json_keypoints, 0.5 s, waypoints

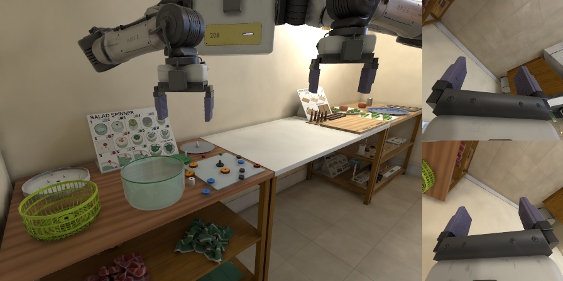R 527 -62 395, 0 0 -100, 0 100 0, 94. L 445 270 445, 0 0 -100, 0 100 0, 94. Base. Camera 1000 82 498, -93 -17 -32, -18 98 -1
{"right": {"points": [527.3, -62.0, 514.5, 527.3, -119.0, 394.5, 527.5, -5.0, 394.5]}, "left": {"points": [445.1, 270.1, 565.2, 445.1, 327.1, 445.2, 445.1, 213.1, 445.2]}, "base": [0.0, 0.0, 0.000]}

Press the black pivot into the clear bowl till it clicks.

{"right": {"points": [441.3, -62.7, 461.7, 437.1, -99.5, 341.7, 437.1, -25.5, 341.8]}, "left": {"points": [444.9, 270.1, 565.2, 444.9, 327.1, 445.2, 444.9, 213.1, 445.2]}, "base": [0.1, 0.0, 0.000]}
